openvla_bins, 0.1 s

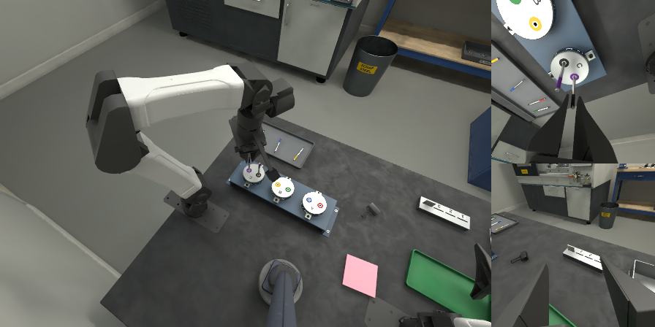R 542 179 489, -5 -65 76, 99 -15 -6, 75. L 10 -11 634, -8 33 94, -96 24 -16, 14. Camera 633, 0 -56 -83

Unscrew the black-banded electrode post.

128 128 128 128 128 128 255 128 128 128 128 152 163 47
